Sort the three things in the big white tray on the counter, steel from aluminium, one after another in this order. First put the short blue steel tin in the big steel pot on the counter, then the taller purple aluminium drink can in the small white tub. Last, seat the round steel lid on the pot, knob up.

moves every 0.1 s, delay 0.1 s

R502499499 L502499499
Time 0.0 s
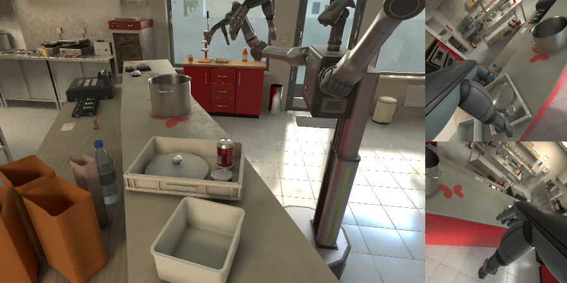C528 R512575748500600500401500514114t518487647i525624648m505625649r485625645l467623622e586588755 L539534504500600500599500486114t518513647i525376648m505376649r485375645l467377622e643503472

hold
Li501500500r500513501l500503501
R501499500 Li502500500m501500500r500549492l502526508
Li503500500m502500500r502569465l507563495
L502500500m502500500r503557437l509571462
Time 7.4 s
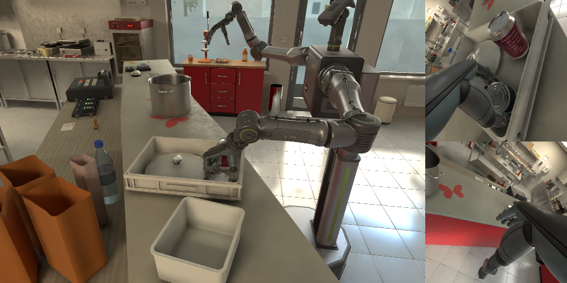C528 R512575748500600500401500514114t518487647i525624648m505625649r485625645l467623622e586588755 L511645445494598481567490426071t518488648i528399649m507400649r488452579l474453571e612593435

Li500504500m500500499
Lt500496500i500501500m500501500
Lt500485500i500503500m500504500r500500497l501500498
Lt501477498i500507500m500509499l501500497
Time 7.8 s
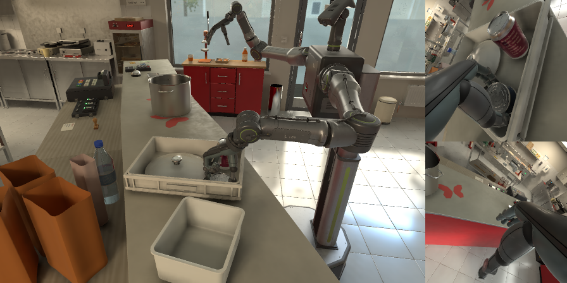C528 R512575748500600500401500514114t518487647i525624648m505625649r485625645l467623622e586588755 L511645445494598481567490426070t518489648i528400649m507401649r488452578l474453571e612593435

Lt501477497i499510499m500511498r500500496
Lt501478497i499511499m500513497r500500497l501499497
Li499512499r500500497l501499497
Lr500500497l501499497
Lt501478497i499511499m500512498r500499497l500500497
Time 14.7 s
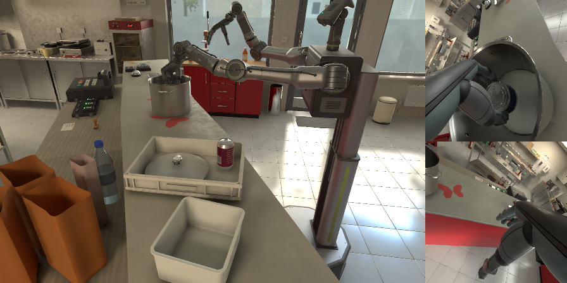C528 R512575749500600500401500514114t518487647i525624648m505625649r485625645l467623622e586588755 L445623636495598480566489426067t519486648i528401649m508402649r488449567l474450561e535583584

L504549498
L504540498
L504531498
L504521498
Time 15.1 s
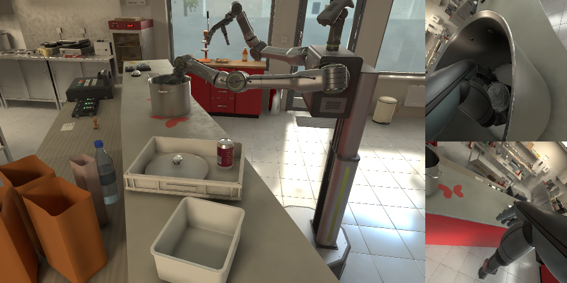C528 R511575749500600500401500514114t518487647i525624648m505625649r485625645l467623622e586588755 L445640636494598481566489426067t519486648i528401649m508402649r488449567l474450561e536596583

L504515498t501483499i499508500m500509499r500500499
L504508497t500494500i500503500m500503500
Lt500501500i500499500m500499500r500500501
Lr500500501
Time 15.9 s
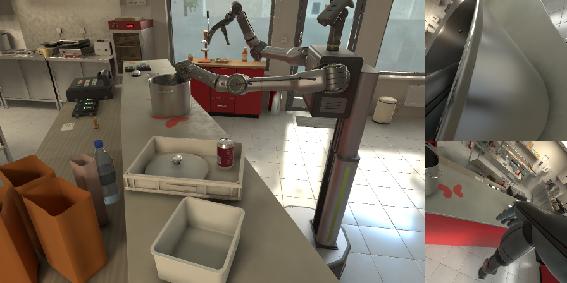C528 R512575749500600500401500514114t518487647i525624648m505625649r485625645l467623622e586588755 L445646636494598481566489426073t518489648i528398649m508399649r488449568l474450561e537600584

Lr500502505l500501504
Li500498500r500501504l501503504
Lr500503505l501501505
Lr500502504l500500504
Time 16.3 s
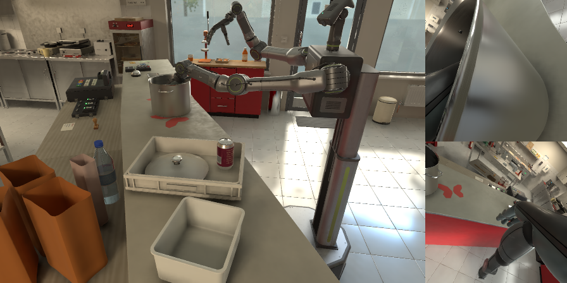C528 R512575749500600500401500514114t518487647i525624648m505625649r485625645l467623622e586588755 L445645636494598481566490426084t518495648i529393649m508394649r488451572l474453565e537600584

Lr500502504l500500504
hold
Lr500499502l501500502
Ll501500502
Lr500499501
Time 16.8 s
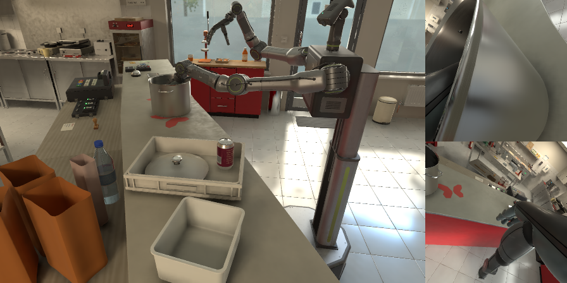C528 R512575749500600500401500514114t518487647i525624648m505625649r485625645l467623622e586588755 L445645636494598481566489426084t518496648i529394649m508394649r488453578l475453571e537600584

Lr500499501
hold
hold
L504499497
L505498496
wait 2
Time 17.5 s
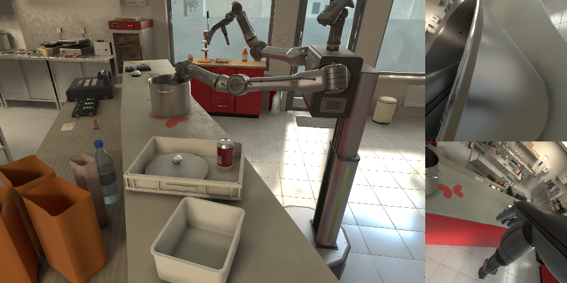C528 R512575749500600500401500514114t518487647i525624648m505625649r485625645l467623622e586588755 L445645636494598481566490426084t518496648i529394649m508394649r488452578l475453571e537601583

hold
hold
L504490498
L504480498
L503465498
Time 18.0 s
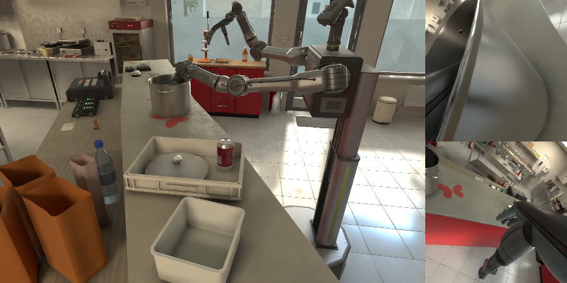C528 R512575749500600500401500514114t518487647i525624648m505625649r485625645l467623622e586588755 L446645636494598481566489426084t518496648i529394649m508394649r488452578l475453571e537601583

L503455497
L503444496501499500500
L503438494501498500500
L503435489503496501500
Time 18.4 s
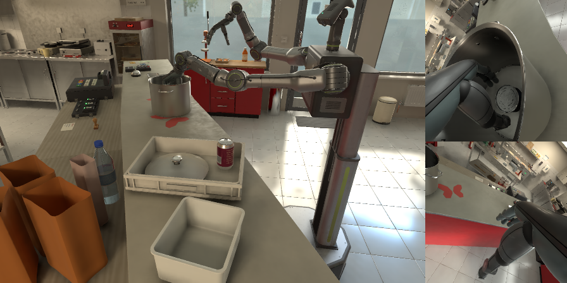C528 R512575749500600500401500514114t518487647i525624648m505625649r485625645l467623622e586588755 L445631636494598481567490426084t518496648i529394649m508394649r488452578l475453571e536594583

L502435483504494501500
L504440473507491501500
L505445464508490501500
L509457454508489500500
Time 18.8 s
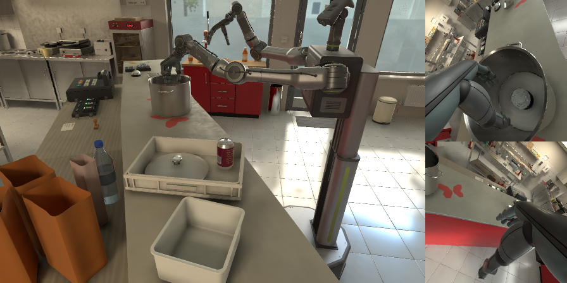C528 R512575749500600500401500514114t518487647i525624648m505625649r485625645l467623622e586588755 L446609632494599485572494430084t518496648i529394649m508394649r488452578l475453571e534585579

L512468447508489500500
L516478442508489500500
L518485438509489500500
L521490436509489500500
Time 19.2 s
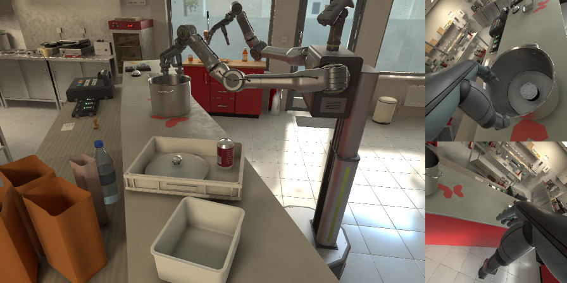C528 R512575749500600500401500514114t518487647i525624648m505625649r485625645l467623622e586588755 L449596615493600494580502440084t518496648i529394649m508394649r488452578l475453571e530593566

L522494435508489500500
L523497435507489500500
L524499435507489500500t500499500
L525500435507489501500
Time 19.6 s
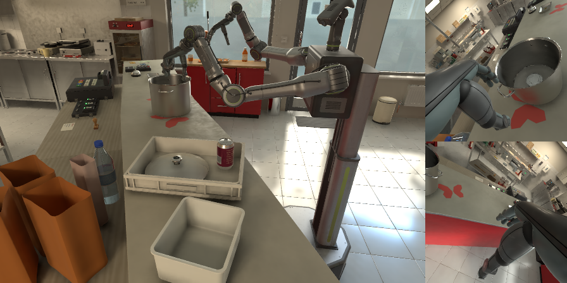C528 R512575749500600500401500514114t518487647i525624648m505625649r485625645l467623622e587588755 L456593594491600504587509452084t518496648i529394649m508394649r488452579l475453571e529605548

L526500435507489501500
L526501436506489501500
L527501436505489501500
L528502437505488501500
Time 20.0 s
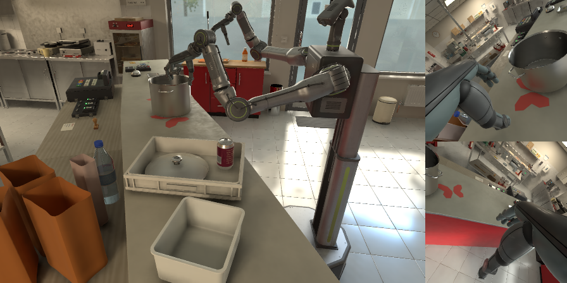C528 R512575749500600500401500514114t518487647i525624648m505625649r485625645l467623622e587588755 L466593570487599511593516467084t518495648i529394649m508394649r488452579l475453571e533614520

L528501438504488500500
L529502439504487500500
L530501439503487499500
L531501439502486499500
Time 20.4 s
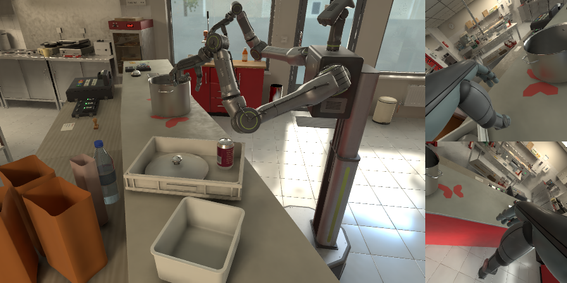C528 R512575749500600500401500514114t518487647i525624648m505625649r485625645l467623622e587588755 L475593552484598514596518480084t518495648i529394649m508394649r488452579l475453571e539616503

L532500440501485499500
L533501441500484498500
L533501442499484498500
L534501443499483497500
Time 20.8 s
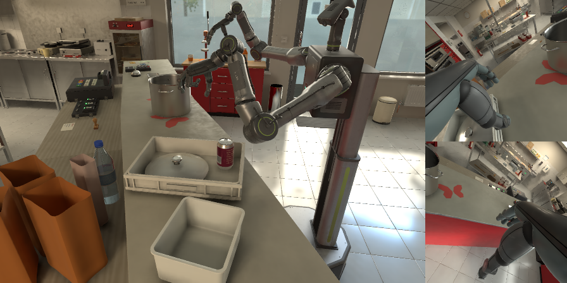C528 R512575748500600500401500514114t518487647i525624648m505625649r485625645l467623622e587588755 L486593531482598513598518498084t518495648i529394649m508394649r488452579l475453571e551612479

L534501443498483497500
L535501444498482496500
L535502444497482496500
L535504445496481496500
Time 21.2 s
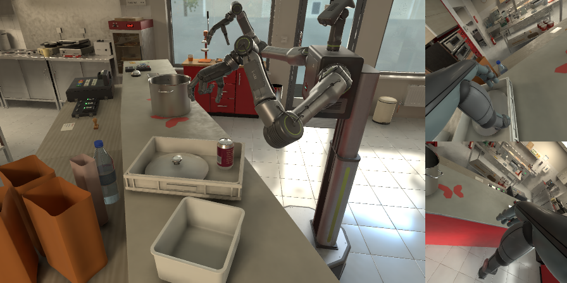C528 R512575748500600500401500514114t518487647i525624648m505625649r485625645l467623622e587588755 L497594511483598508597516519084t518495648i529394649m508394649r488452579l475453571e567604459

L535507446496480496500
L534514449496480495500
L532521452495481495500
L526532462496485496500
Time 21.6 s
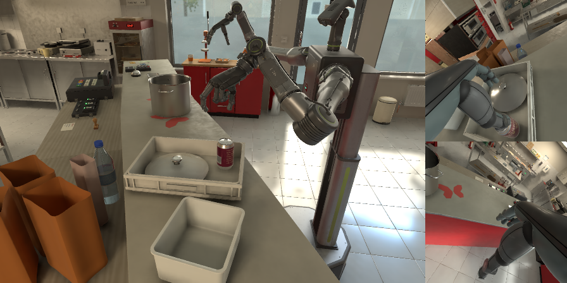C528 R512575748500600500401500514114t518487647i525624648m505625649r485625645l467623622e586588755 L510597492487599500591512541084t518495648i529394649m508394649r488452579l475453571e587590444

L517540475497490497500
L509541487
L504536495
L502523499
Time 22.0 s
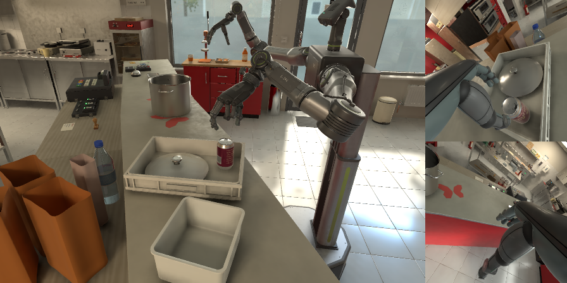C528 R512574748500600500401500514114t518487647i525624648m505625649r485625645l467623622e586588755 L517610482491599495584510553084t518495648i529394649m508394649r488452579l475453571e600586438

hold
L503502500
hold
hold
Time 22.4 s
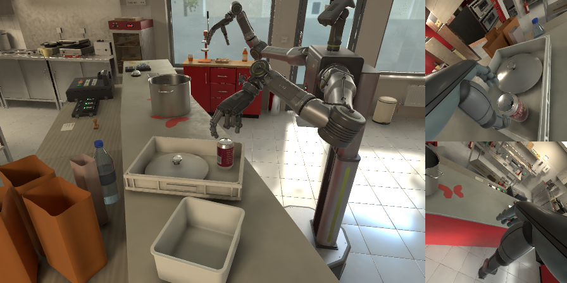C528 R511575748500600500401500514114t518487647i525624648m505625649r485625645l467623622e586588755 L516616481491599495584510553084t518495648i529394649m508394649r488452578l475453571e601590438

hold
hold
L501499500
L500499501
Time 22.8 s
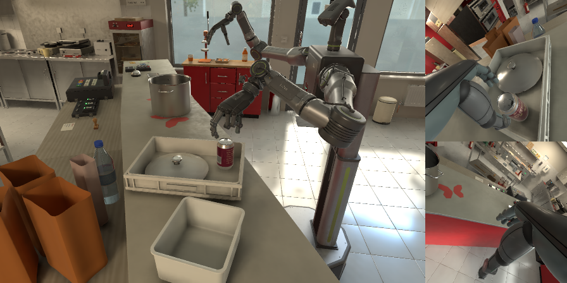C528 R511575748500600500401500514114t518487647i525624648m505625649r485625645l467623622e586588755 L517616481491599495584510553084t518495648i529394649m508394649r488452578l475453571e601590438

L500499502
hold
hold
hold
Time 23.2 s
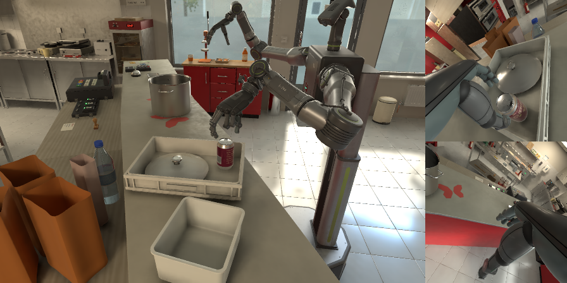C528 R511575748500600500401500514114t518487647i525624648m505625649r485625645l467623622e586588755 L516616482491599495584510553084t518495648i529394649m508394649r488452578l475453571e600592439

hold
L501506499
L500515498
L501525499
L501529499
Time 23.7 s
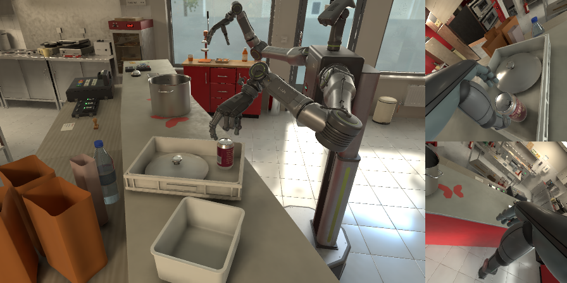C528 R512575748500600500401500514114t518487647i525624648m505625649r485625645l467623622e586588755 L516619482491599495584510553084t518495648i529394649m508394649r488452578l475453571e600594439

L502527500
L502523499
L502517500
L502512500
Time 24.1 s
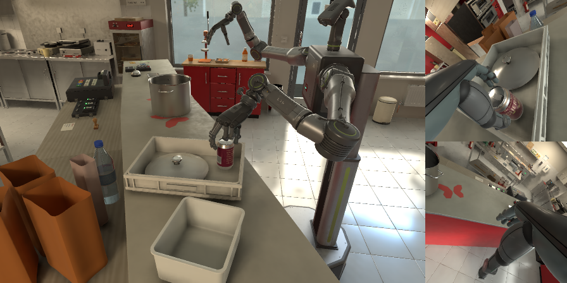C528 R511575748500600500401500514114t518487647i525624648m505625649r485625645l467623622e586588755 L516629482492600495584510553084t518495648i529394649m508394649r488452579l475453571e601603439

L502506500
hold
hold
Lt499498500i500502500m500502500
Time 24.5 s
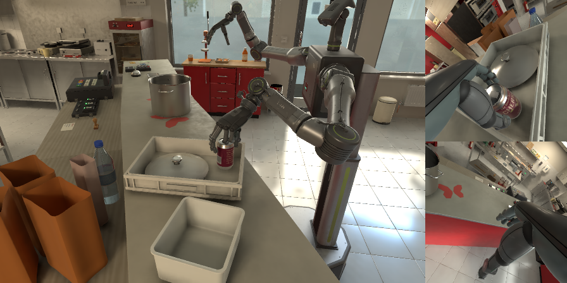C528 R512575748500600500401500514114t518487647i525624648m505625649r485625645l467623622e586588755 L516631482491599495584510553083t518495648i529394649m508394649r488452578l475453571e602606440

Lt499495500i500505500m500505500
Lt500495500i500505500m500505500
Lt500495500i500505500m500505500
Lt500496500i500505500m500505500
Lt500496500i500505500m500505500
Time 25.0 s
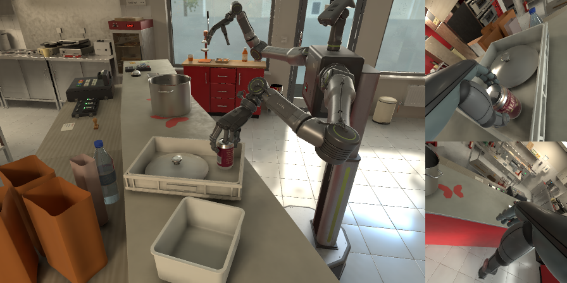C528 R512575748500600500401500514114t518487647i525624648m505625649r485625645l467623622e586588755 L516631482491599495584510553072t518489648i528400649m507400649r488452579l475453571e602606440

Lt500496500i500505500m500505500
Lt500496500i500505500m500505500
Lt500496500i500505500m500505500
Lt500501500i500505500m500499500
Lt500498500i500501500m500501500
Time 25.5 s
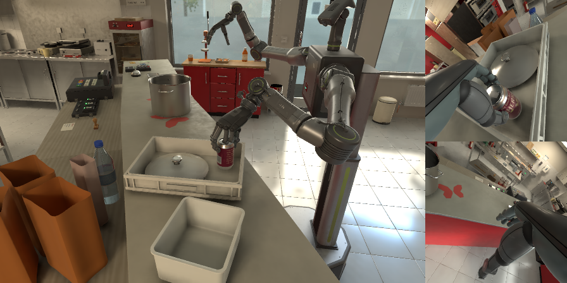C528 R512575748500600500401500514114t518487647i525624648m505625649r485625645l467623622e586588755 L516631482491599495584510553062t518486648i529406649m507406649r488452579l475453571e602606440

Lt500493500i499501500m500503499r500500498l500500498
Lt501487499i499503500m500506499r500500496l500500497
Li499504499l501500497
Lt501488499i500506499m500506499r500500497l501499497
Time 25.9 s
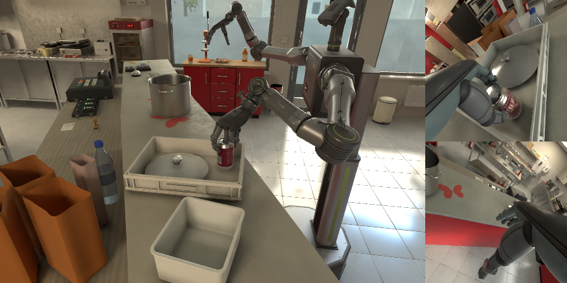C528 R512575748500600500401500514114t518487647i525624648m505625649r485625645l467623622e586588755 L516631482491599495584510553060t518484648i528407649m507406649r488452575l475453568e602606440

Li500507499m500507499r500500497l501499497
Lt500489499r500500497l500500497
Lr500500497l500500497
Li499506500r500499497
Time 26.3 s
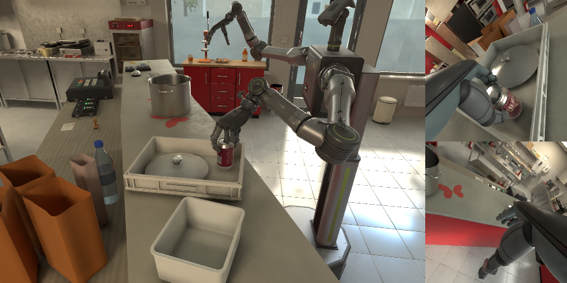C528 R512575748500600500401500514114t518487647i525624648m505625649r485625645l467623622e586588755 L516631482491599495584510553059t518484648i529408649m508407649r489452572l475452565e602606440

Lr500499497l500499497
L502497500
L502488500r499499498l500499498
L502477500
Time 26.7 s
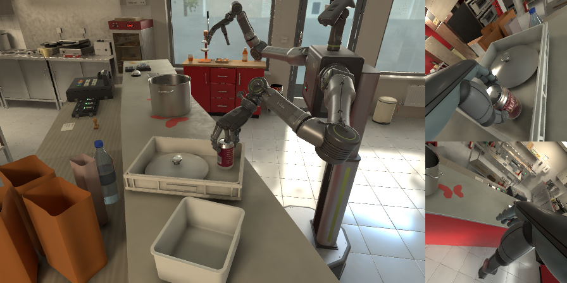C528 R512575748500600500401500514114t518487647i525624648m505625649r485625645l467623622e586588755 L516631482491599495584510553059t518484648i528408649m508407649r489451569l474451562e602606440

L500465496499499500500
L498457490499498500500r500498499l500499499
L494456476499496499500
L489458463499494498500
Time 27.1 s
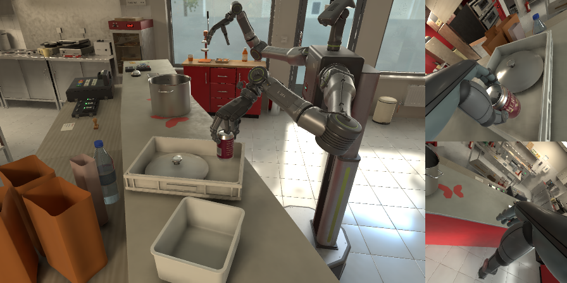C528 R512575748500600500401500514114t518487647i525624648m505625649r485625645l467623622e586588755 L515620480492599494584510554059t518484648i528408649m508407649r488450567l474450561e601597439

L486465451499493498500
L485471445499493498500
L485477441499492498500
L486481439499492499500
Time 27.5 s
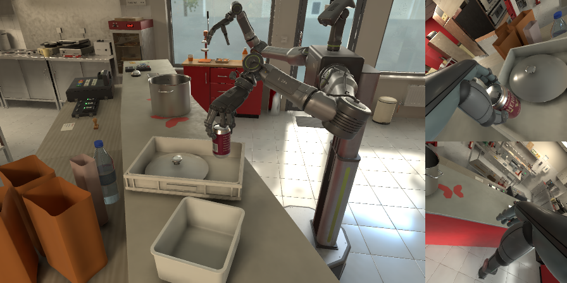C528 R512575748500600500401500514114t518487647i525624648m505625649r485625645l467623622e586588755 L510608463496600492579508560059t518484648i528408649m508407649r488449567l474450561e603583438

L486484439499492500500
L487486438499493500500
L489488438499493500500
L490489437499493501500
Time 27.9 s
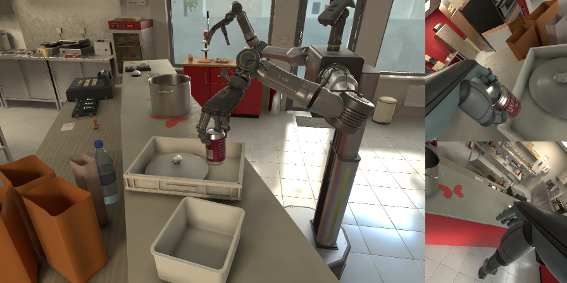C528 R512575748500600500401500514114t518487647i525624648m505625649r485625645l467623622e586588755 L505602441498600492573507567059t518484648i528408649m508407649r488449567l474450561e604579437

L491492437499493501500
L491493436499494502500
L492496437499494502500
L493498437499494503500
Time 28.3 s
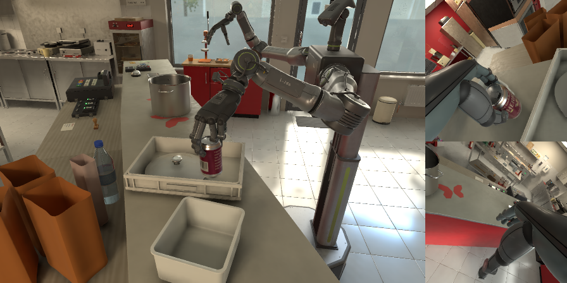C528 R512575748500600500401500514114t518487647i525624648m505625649r485625645l467623622e586588755 L501599419498600493568507573059t518484648i528408649m508407649r488449567l474450561e602579438

L495501441499494502500
L496503446498494502500
L497505457498495502500
L498506468
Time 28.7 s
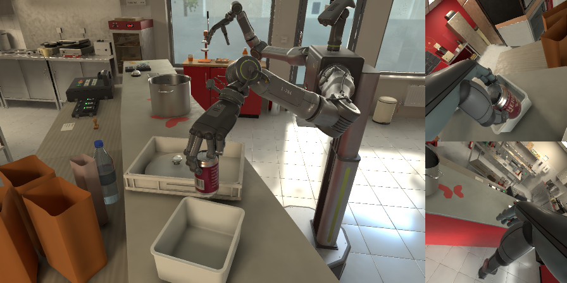C528 R511574748500600500401500514114t518487647i525624648m505625649r485625645l467623622e586588755 L499599396496600493562508578059t518484648i528408649m508407649r488449567l474450560e595583441

L499505482499498501500
L501502492499499501500
hold
hold
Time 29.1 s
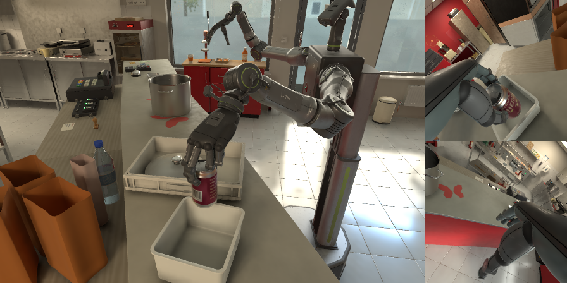C528 R511575748500600500401500514114t518487647i525624648m505625649r485625645l467623622e586588755 L498601391495600492561509579059t518484648i528408649m508407649r488449567l474450560e593583441

hold
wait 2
L502499502
L502498503
hold
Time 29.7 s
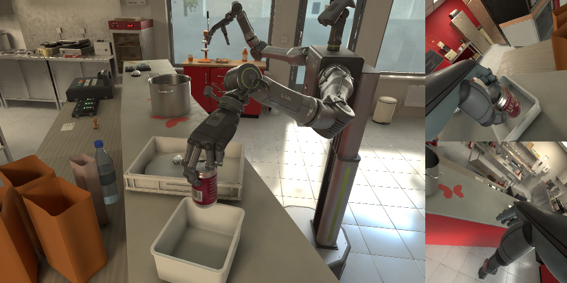C528 R511575748500600500401500514114t518487647i525624648m505625649r485625645l467623622e586588755 L498601391495600492560510579059t518484648i528408649m508407649r488449567l474450560e593584441

hold
hold
L502504493500499500500
L501510484500498500500
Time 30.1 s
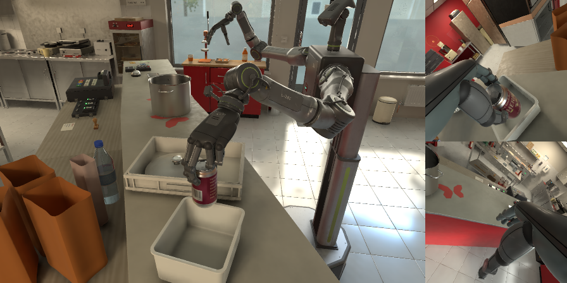C528 R512574748500600500401500514114t518487647i525624648m505625649r485625645l467623622e586588755 L498601391495600492560510579059t518484648i528408649m508407649r488449567l474450560e593583441

L499519473500497501500
L498525467501497501500
L499533465500497501500
L499538469500497501500
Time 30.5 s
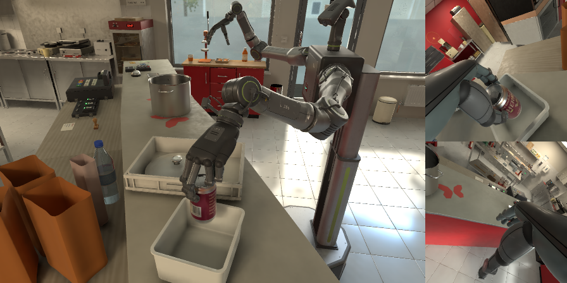C528 R512574748500600500401500514114t518487647i525624648m505625649r485625645l467623622e586588755 L498608381495600493558509581059t518484648i528408649m508407649r488449567l474450560e589586443

L500543479
L501544489499498501500
L503539496
L503531500
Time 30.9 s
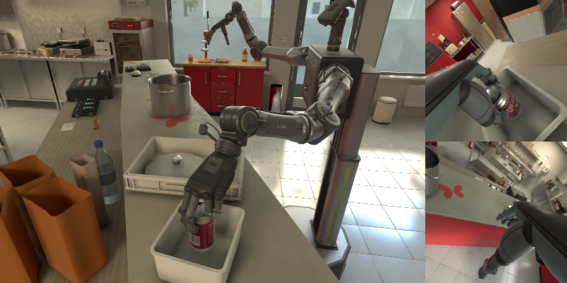C528 R511575748500600500401500514114t518487647i525624648m505625649r485625645l467623622e586588755 L497625374494600493556509583059t518484648i528408649m508407649r488449567l474450560e586593445

L502521501
L502514502t501491499i500504499m500504499
L501507502t500497500i500501500m500501500
Lt500501500i500499500m500499500
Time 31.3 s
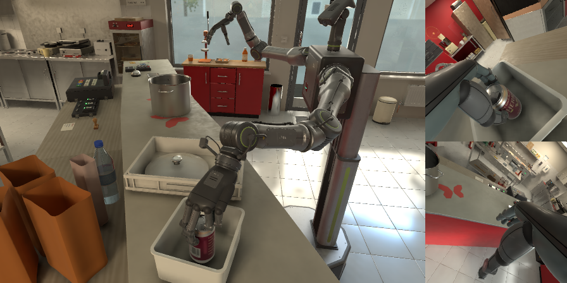C528 R512574748500600500401500514114t518487647i525624648m505625649r485625645l467623622e586588755 L497631374494599492555510583060t518485648i529408649m508407649r488449567l474450560e587596444

hold
Lt500501500i500499500m500499500
L502499501i500499500m500499500
Lt500503500i500497500m500497500
Lt500506500i500492500m500493500r500501502l501502502
Lt500506500i500492500m500493500r500504504l500501503
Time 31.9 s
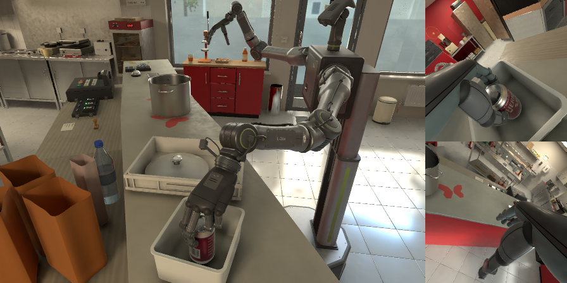C528 R511574748500600500401500514114t518487647i525624648m505625649r485625645l467623622e586588755 L497632374494599492555510583065t518487648i529405649m508404649r488449567l474450560e587596445

Lt500503500r500502507l501502507
Lt501500500r500501504l500501504
Lt500499500r500500503
Lt500499500r500500502l500500502
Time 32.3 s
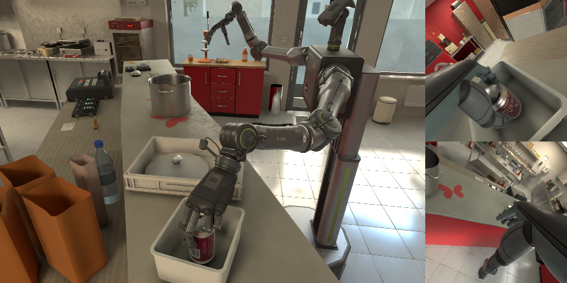C528 R512574748500600500401500514114t518487647i525624648m505625649r485625645l467623622e586588755 L497632374494599492555510583076t518492648i529397649m508397649r488452574l474452567e587596445

Lr500500502
Lr500500502
Lr500500502l501500502
Lr500500503
hold
L502494501l500501501
L502485501
